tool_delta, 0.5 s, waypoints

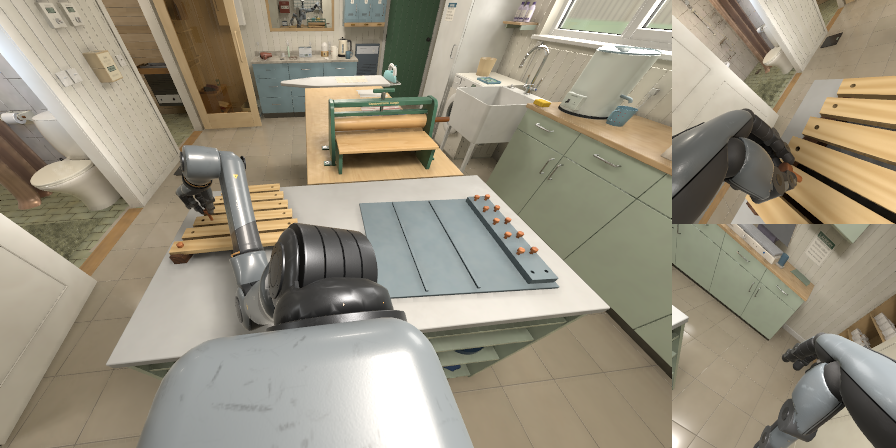R 540 248 -85, 0 100 0, 99 0 12, 96, tips 17 -13 122, 29 106 123, 6 107 125, -18 107 121. L -400 458 527, 1 100 0, 90 -1 -43, 8, tips 16 -36 123, 25 -60 125, 6 -61 124, -13 -42 57. Base. Head 83 45. Camera 587, 0 70 71, 100 0 0

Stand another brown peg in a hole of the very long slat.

R500500500 L450445514501500493492t502481493i499508497m500510496r500499499 B500500500
